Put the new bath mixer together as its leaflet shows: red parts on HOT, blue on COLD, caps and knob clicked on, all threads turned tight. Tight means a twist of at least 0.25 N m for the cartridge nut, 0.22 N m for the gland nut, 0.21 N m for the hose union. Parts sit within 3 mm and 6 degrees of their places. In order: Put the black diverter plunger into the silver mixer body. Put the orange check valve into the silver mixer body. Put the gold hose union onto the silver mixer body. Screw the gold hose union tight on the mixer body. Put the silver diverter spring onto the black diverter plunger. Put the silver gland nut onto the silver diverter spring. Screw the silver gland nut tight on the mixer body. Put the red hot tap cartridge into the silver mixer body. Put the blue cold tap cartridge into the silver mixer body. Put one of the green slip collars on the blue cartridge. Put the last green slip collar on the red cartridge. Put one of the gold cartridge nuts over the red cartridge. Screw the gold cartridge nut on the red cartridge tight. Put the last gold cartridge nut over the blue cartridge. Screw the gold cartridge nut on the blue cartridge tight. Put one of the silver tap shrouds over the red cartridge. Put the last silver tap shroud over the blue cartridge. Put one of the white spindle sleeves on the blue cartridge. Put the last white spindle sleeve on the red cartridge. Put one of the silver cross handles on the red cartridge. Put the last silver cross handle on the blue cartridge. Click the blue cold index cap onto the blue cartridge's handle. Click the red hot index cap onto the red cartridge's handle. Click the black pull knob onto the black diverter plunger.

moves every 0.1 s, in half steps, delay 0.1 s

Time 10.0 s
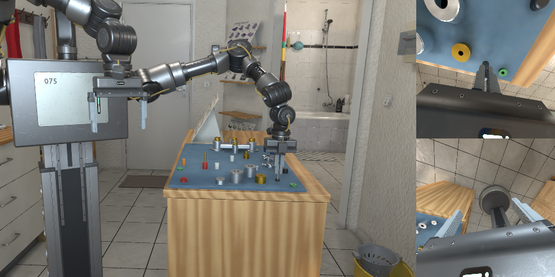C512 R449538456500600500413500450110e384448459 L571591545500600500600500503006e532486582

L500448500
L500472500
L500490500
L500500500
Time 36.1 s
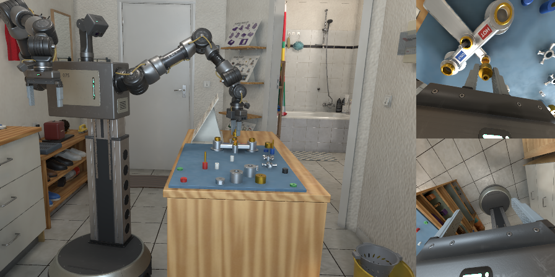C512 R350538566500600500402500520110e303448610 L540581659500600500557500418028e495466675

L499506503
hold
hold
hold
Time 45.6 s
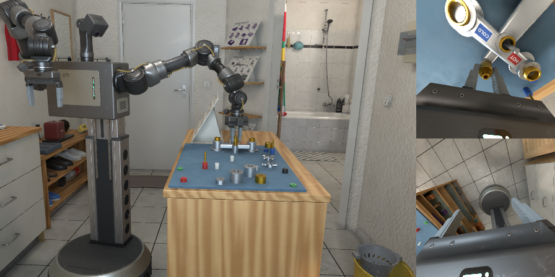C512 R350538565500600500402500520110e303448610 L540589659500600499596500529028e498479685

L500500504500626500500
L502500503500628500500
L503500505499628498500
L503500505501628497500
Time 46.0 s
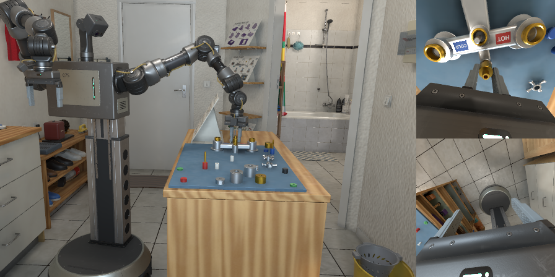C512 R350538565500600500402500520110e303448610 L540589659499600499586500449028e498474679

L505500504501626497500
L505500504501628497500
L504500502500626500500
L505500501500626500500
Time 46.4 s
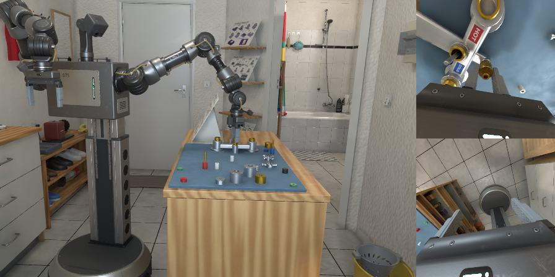C512 R350538565500600500402500520110e303448610 L540589659500600500520500402028e498471671

L505500501499628498500
L505500501499628498500
L505500501499628498500
L504500500499626498500
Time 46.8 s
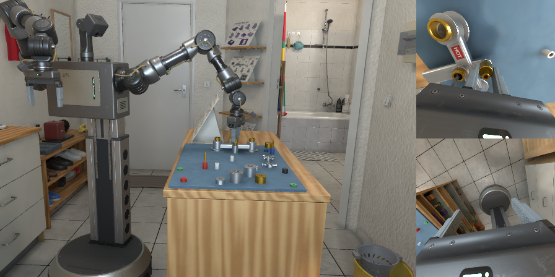C512 R350538566500600500402500520110e303448610 L540589659499600500442500419028e499468663

L504500500499628498500
L503500498500628500500
L502500499500628500500
L502500499500628500500
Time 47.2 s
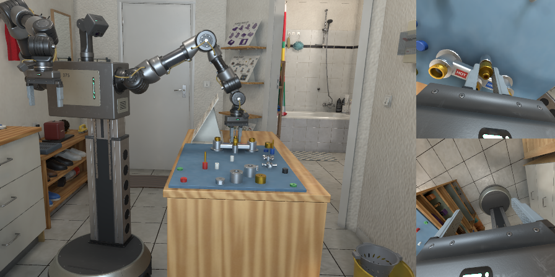C512 R350538566500600500402500520110e303448610 L540589660500600500401500488028e499468655

L502500499500628500500e503506466
L502500499500628500500
L500500500500628500500
L500500500500620500500
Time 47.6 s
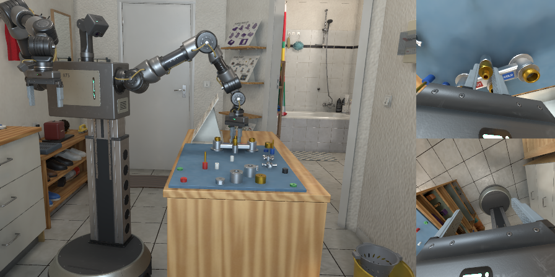C512 R350538566500600500402500520110e303448610 L540589660500600500424500565028e500469648

L500500500500580500500
L498500501500536500500
hold
hold
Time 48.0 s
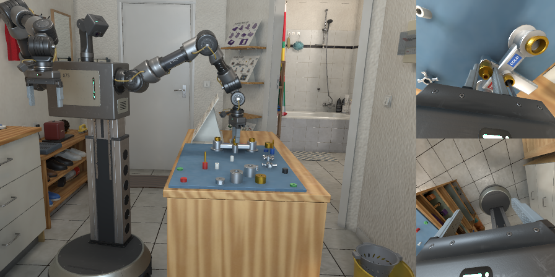C512 R350538565500600500402500520110e303448610 L540589659500600500471500596028e500470643

hold
L498500501500498500510
L498500501500488500500
L498500501500450500500
L500498500500410500500
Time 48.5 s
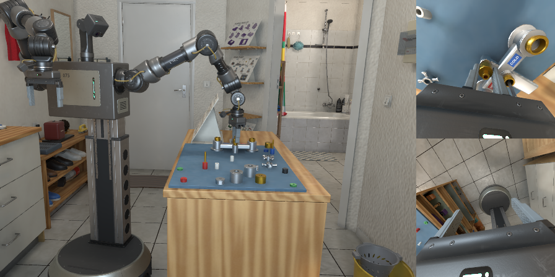C512 R350538565500600500402500520110e303448610 L540589659500600500469500595032e500470643

L500498500500382500500
L500498500500374500500
L500500500500372500500
L499500498500374500500
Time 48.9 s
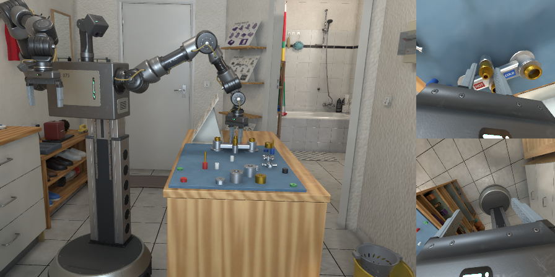C512 R350538566500600500402500520110e303448610 L540589660500600500417500556038e500469649

L499500498500374500500
L500498500500374500500
L500498500502374499500
L498500501502372499500e495502547
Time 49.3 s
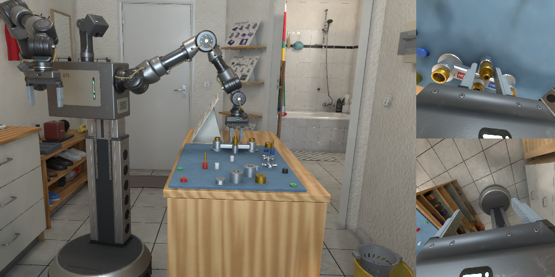C512 R350538566500600500402500520110e303448610 L540589659500600499403499477038e499468656

L498500501500372500500
L500500500500372500500
L500498500500374500500
L500498500502374499500
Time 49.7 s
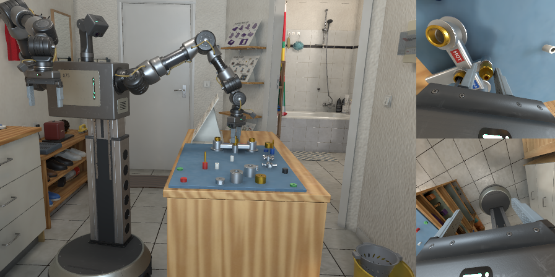C512 R350538566500600500402500520110e303448610 L540589659500600499452499412038e498469665

L500500500500374500500
L500500500500374500500
L500500500500374500500
L500498500501372502500
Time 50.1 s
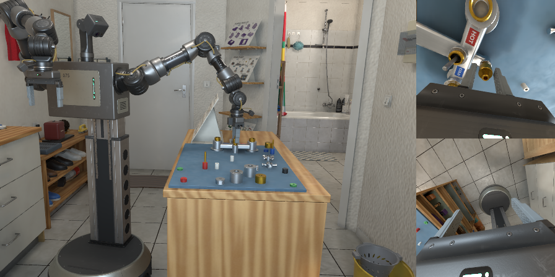C512 R350538565500600500402500520110e303448610 L540589659500600499531499405038e498471673

L500500500501372502500
L498500501500374500500
L500500500500374500500
L498498501500374500500
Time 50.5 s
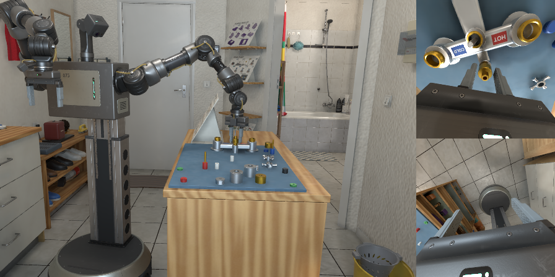C512 R350538566500600500402500520110e303448610 L540589659500600500591500459038e498475679

L500500500501374502500
L499500498500374500500
L500500500500374500500
L500500500500374500500
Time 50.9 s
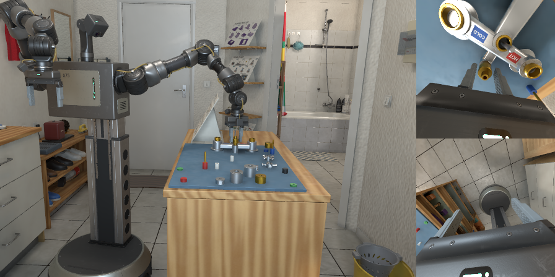C512 R350538566500600500402500520110e303448610 L540589659500600500596500529038e498480686

L498500501501374502500
L499500498501374502500
L500498500500374500500
L500500500500382500500
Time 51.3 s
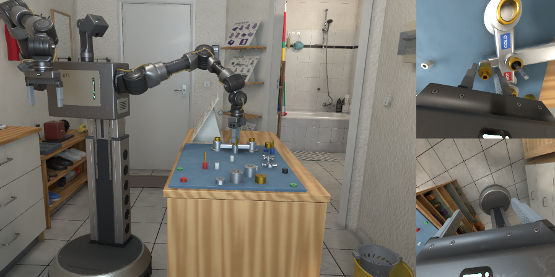C512 R350538566500600500402500520110e303448610 L540589659500600500534500594038e498486691

L498500501500420500500
L498500501
L500498500500492500500
hold
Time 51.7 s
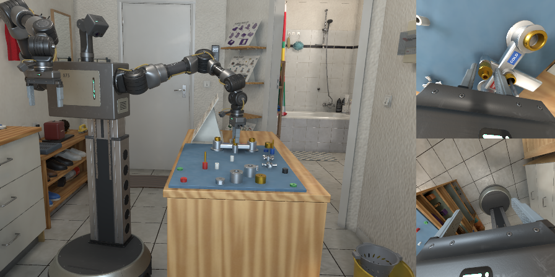C512 R350538566500600500402500520110e303448610 L540589660500600500479500598038e497490694

hold
L500500500500502500462
L498500501500512500500
L498500501500550500500
L498500501500592500500
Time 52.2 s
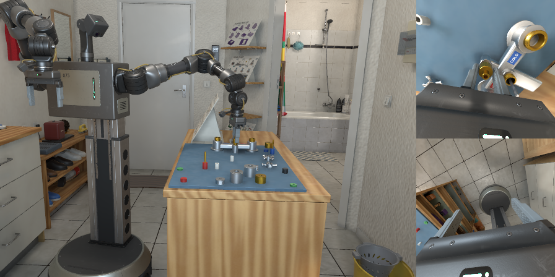C512 R350538566500600500402500520110e303448610 L540589659500600500480500598029e498490693

L498500501500620500500
L498500501500628500500
L498500501500628500500
L499500503500630500500
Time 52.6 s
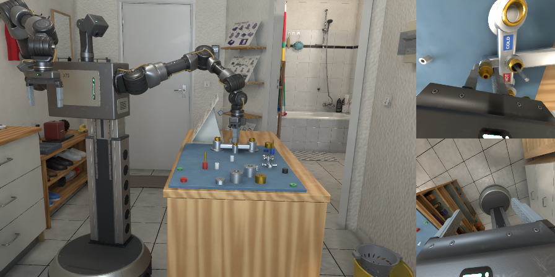C512 R350538565500600500402500520110e303448610 L540589659500600500545500589028e498485690

L499500503500628500500
L499500503500630500500
L500500504500628500500
L500500504500628500500
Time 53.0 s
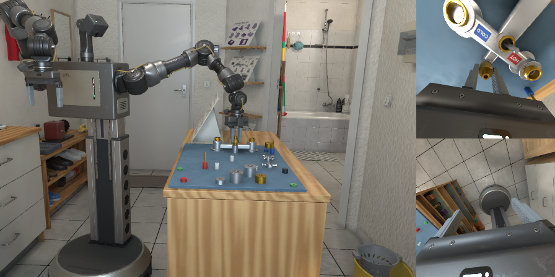C512 R350538565500600500402500520110e303448610 L540589659500600500593500536028e498479684

L502500503500628500500
L502500503500628500500
L502500503499628498500
L502500503499628498500
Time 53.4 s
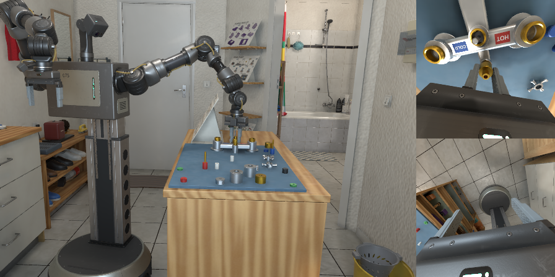C512 R350538565500600500402500520110e303448610 L540589659499600500585500447028e498475678

L504500502499630498500
L504500502501630497500
L504500502499630498500
L504500502499628498500
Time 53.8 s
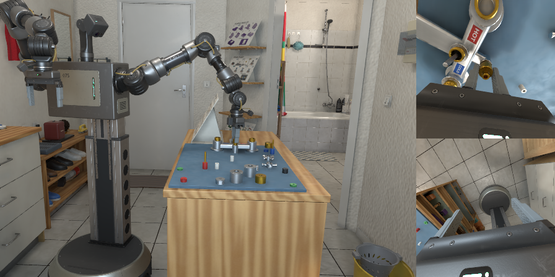C512 R350538566500600500402500520110e303448610 L540589659499600500518500402028e498471671

L505500501499626498500
L505500501499628498500
L504500500499630498500
L504500500499628498500
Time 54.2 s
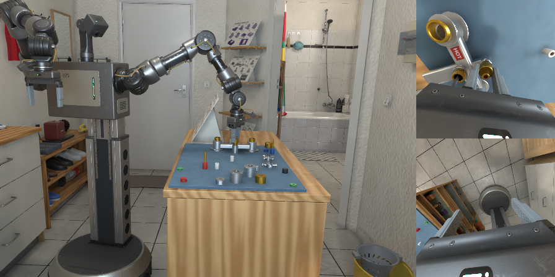C512 R350538566500600500402500520110e303448610 L540589659499600500440500420028e499469663

L504500500499628498500
L502500499500628500500
L502500499500630500500
L502500499500628500500e505504465
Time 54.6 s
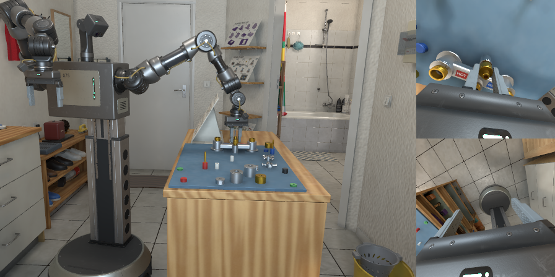C512 R350538566500600500402500520110e303448610 L540589660500600500402500481028e499468655

L502500499500628500500
L500500500500628500500
L500500500500628500500
L500500500500620500500
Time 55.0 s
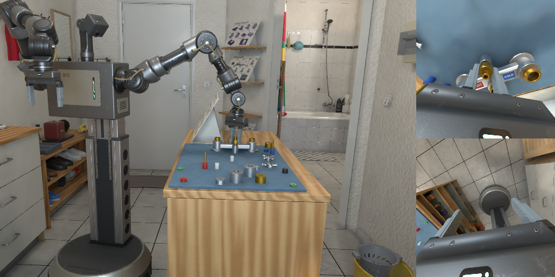C512 R350538566500600500402500520110e303448610 L540589660500600500420500560028e500469648

L500500500500582500500
L498500501500538500500
hold
L498500501
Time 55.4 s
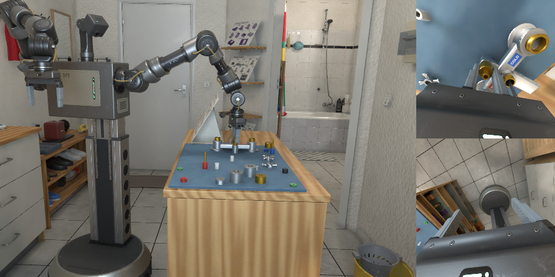C512 R350538565500600500402500520110e303448610 L540589659500600500474500597028e501471642

hold
L498500501500498500510
hold
L498500501500472500500
L500500500500428500500
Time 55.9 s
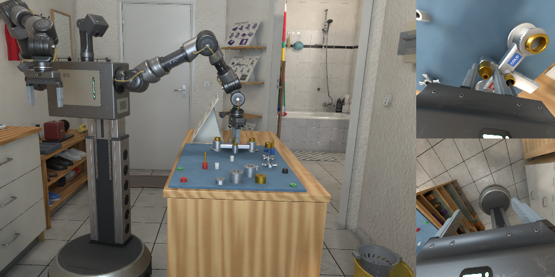C512 R350538566500600500402500520110e303448610 L540589659500600500474500597038e501471642

L500500500500392500500
L500498500500376500500
L500498500500372500500
L500498500500372500500
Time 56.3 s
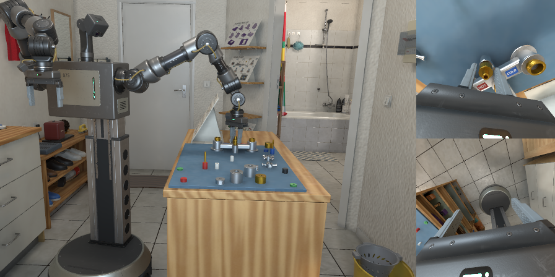C512 R350538566500600500402500520110e303448610 L540590660500600500432500574038e500469647

L500500500500372500500e496496549
L500500500500374500500
L500500500500372500500
L498498501500372500500
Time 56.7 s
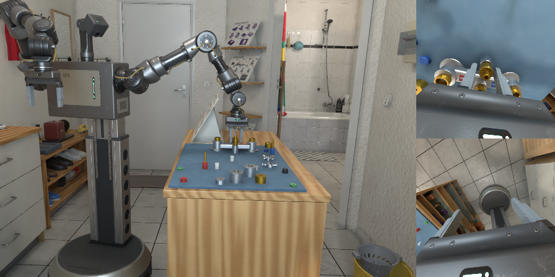C512 R350538565500600500402500520110e303448610 L540590659500600500401500489038e499468656

L499500498500374500500
L500498500502372499500
L500500500502374499500
L500500500500372500500
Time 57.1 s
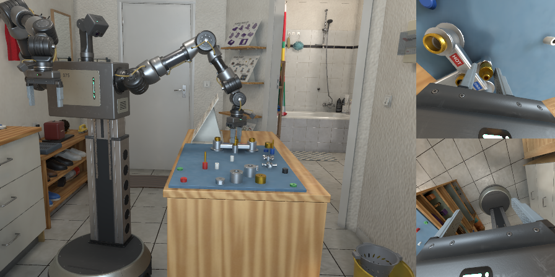C512 R350538566500600500402500520110e303448610 L540589659500600500441499419038e499469664

L498500501500372500500
L498498501500372500500
L500498500501372502500
L500500500500372500500
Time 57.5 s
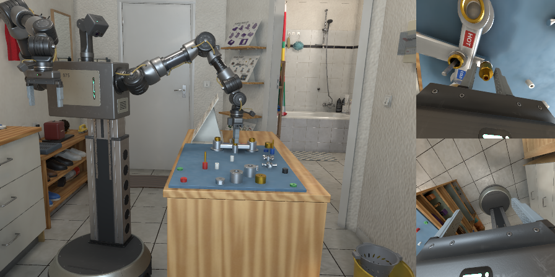C512 R350538566500600500402500520110e303448610 L540589660500600500509500400038e498471671

L500500500500374500500
L499500498500374500500
L500500500501374502500
L500500500501372502500
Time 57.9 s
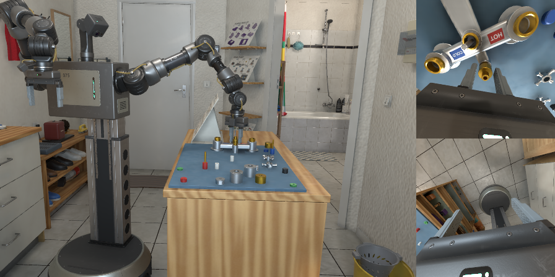C512 R350538566500600500402500520110e303448610 L540589659500600500580500440038e498474678

L498500501500372500500
L498500501500372500500
L500498500500374500500
L500498500501374502500
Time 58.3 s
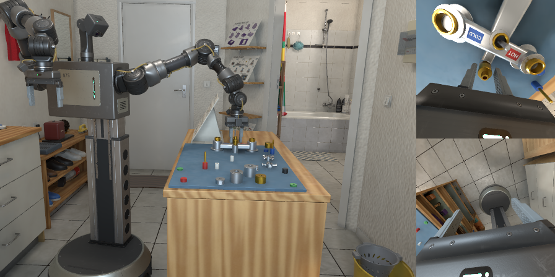C512 R350538565500600500402500520110e303448610 L540589659500600500598500518038e498479685

L500500500500374500500
L500500500500372500500
L498500501500372500500
L500498500501372502500
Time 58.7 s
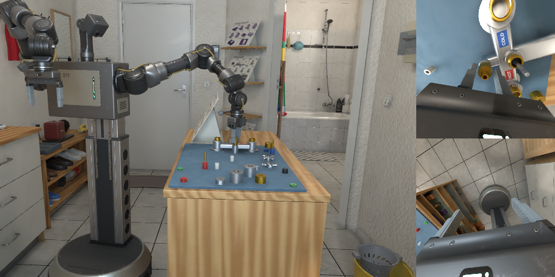C512 R350538565500600500402500520110e303448610 L540589659500600500544500590038e498485690

L499500498501398502500
L499500498500444500500
hold
L498500501
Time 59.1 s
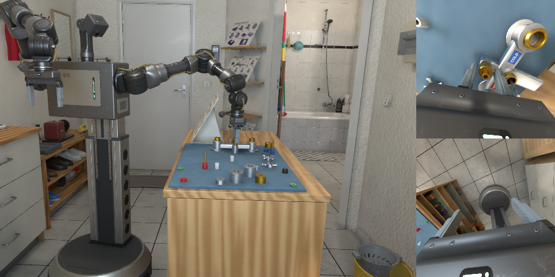C512 R350538566500600500402500520110e303448610 L540589659500600500480500598038e498490693

L500500500500500500500
hold
L500500500
L498500501500500500462
L498498501500502500500
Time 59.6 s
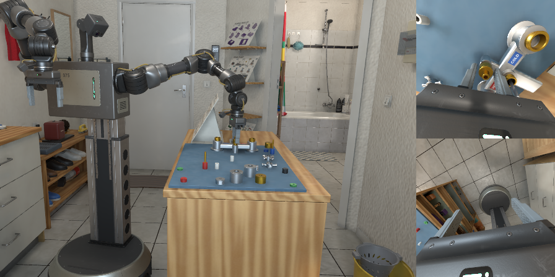C512 R350538566500600500402500520110e303448610 L540590659500600500478500598038e498490693

L498498501500512500500
L500498500500550500500
L500498500500592500500
L500498500500620500500
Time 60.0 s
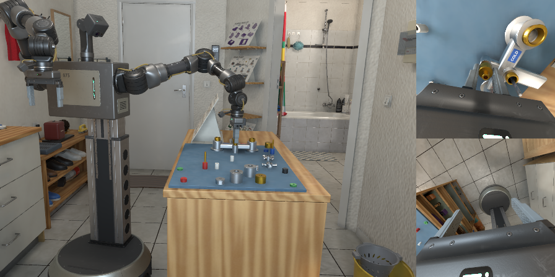C512 R350538566500600500402500520110e303448610 L540590659500600500489500599028e498489693

L500498500500628500500
L501498502500628500500
L499498503500626500500
L499498503500626500500
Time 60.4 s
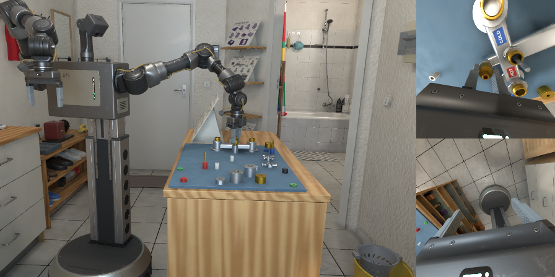C512 R350538565500600500402500520110e303448610 L540590659500600500564500577028e498483688

L501498502500626500500
L501498502500628500500
L501498502500628500500
L501498502500628500500
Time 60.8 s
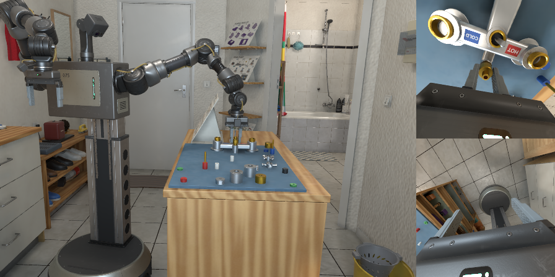C512 R350538566500600500402500520110e303448610 L540590659500600500600500495028e498478683

L502498503500626500500
L502498503500628500500
L502498503499626498500
L504498502499626498500
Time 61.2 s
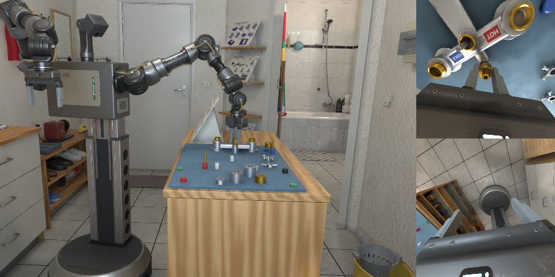C512 R350538565500600500402500520110e303448610 L540590659499600500564500423028e498474676

L504500502499626498500
L504500502499628498500
L504500502499626498500
L503498501499628498500
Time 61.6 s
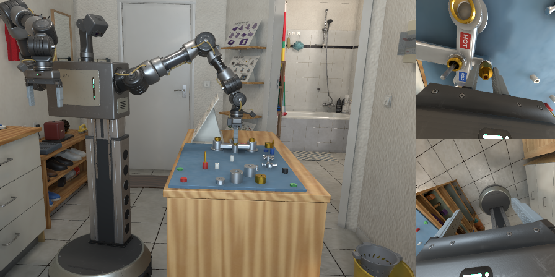C512 R350538566500600500402500520110e303448610 L540590659499600500497500400028e499471669

L503498501499626498500
L503498501499626498500e503494466
L503500501499628498500
L503500501499628498500
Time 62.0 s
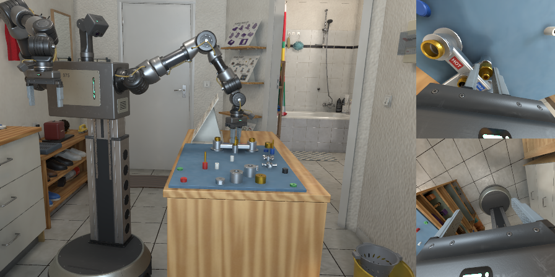C512 R350538565500600500402500520110e303448610 L540590659500600500418500443028e499469661

L503500501499628498500
L503498501500626500500
L502498499500626500500
L502500499500628500500
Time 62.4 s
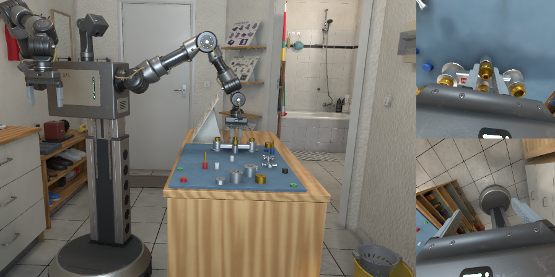C512 R350538566500600500402500520110e303448610 L540590659500600500402500522028e500469653

L500500500500628500500
L500500500499628498500
L500500500499620498500e502508468
L500498500500582500500
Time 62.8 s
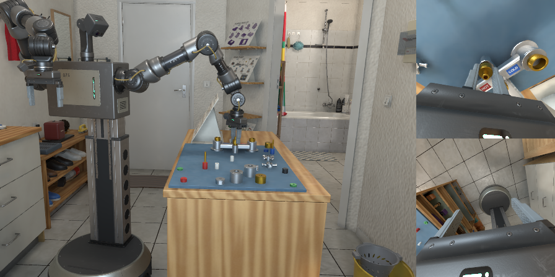C512 R350538566500600500402500520110e303448610 L540590659500600500451500587028e501470645

hold
L501498502500508500500
hold
hold
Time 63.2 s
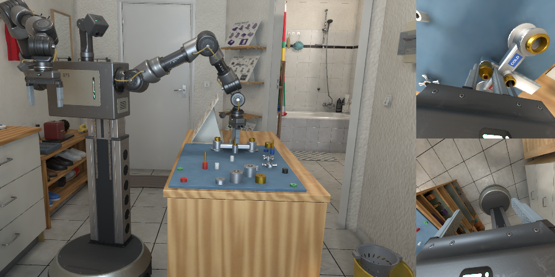C512 R350538566500600500402500520110e303448610 L540590659500600500474500597028e501471643

L500498500500498500510
L500498500500488500500
L500498500500450500500
L498500501500410500500
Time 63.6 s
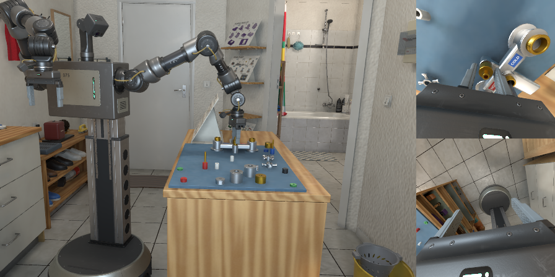C512 R350538566500600500402500520110e303448610 L540590659500600500470500595038e501471643

L498500501500382500500
L498500501500374500500
L500500500500374500500
L500500500500374500500
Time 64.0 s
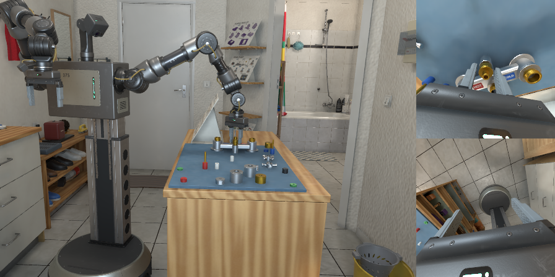C512 R350538566500600500402500520110e303448610 L540590659500600500413500550038e500469649

L500498500500376500500
L498498501500374500500e495498547
L500498500500374500500
L500500500500376500500
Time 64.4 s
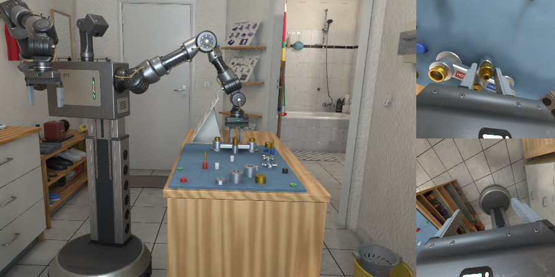C512 R350538565500600500402500520110e303448610 L540590659500600499404500470038e500469656

L500500500501376502500
L500500500503374501500
L500500500503374501500
L499500498502374499500
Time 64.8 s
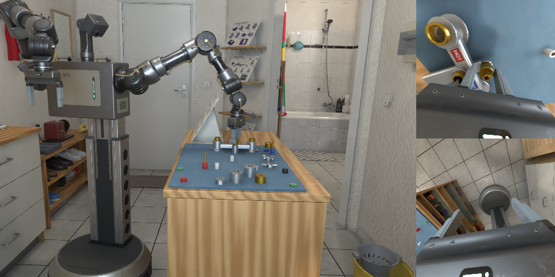C512 R350538566500600500402500520110e303448610 L540590659500600500456500410038e499470664

L498498501500374500500
L498498501500374500500
L500498500500376500500
L500500500500376500500
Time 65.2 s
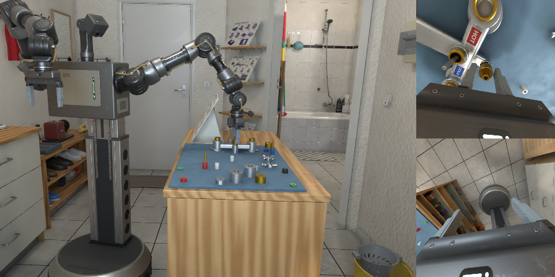C512 R350538566500600500402500520110e303448610 L540590659500600500536500407038e499472672

L500500500500376500500
L500500500500376500500
L498500501500374500500
L498500501501374502500
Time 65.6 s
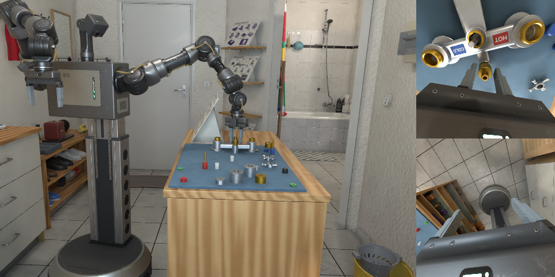C512 R350538566500600500402500520110e303448610 L540590659500600499592500462038e498475679

L500500500501374502500
L500500500501374502500
L500500500500376500500
L500500500500376500500
